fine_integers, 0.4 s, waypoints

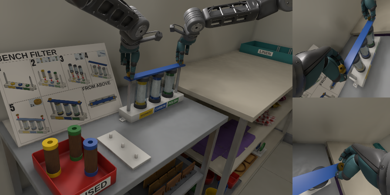R 262 -214 199, 1 -1 -100, 69 -73 1, 38, tips 15 21 124, 24 75 125, 7 74 125, -10 41 63. L 258 94 198, -1 -1 -100, -83 56 0, 38, tips 15 -20 124, 24 -73 125, 6 -73 126, -10 -40 63. Base. Camera -325 630 487, 61 -66 -44, -70 -71 9
26204,-21402,19939,29089,11579,51,3817,1534,2117,12382,2358,7467,12536,656,7401,12517,-983,4069,6290,25836,9394,19834,14709,-27601,54,3803,1498,-2013,12444,2385,-7291,12517,645,-7341,12553,-995,-3999,6300,0,0,0

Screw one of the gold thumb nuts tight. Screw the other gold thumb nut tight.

26166,-21522,19974,20932,23360,41,3799,1545,2089,12384,2369,7354,12538,656,7307,12518,-982,4010,6615,25989,9419,19866,25695,-18058,55,3811,1505,-2018,12445,2383,-7303,12515,652,-7317,12551,-995,-3999,6600,12,17,-10
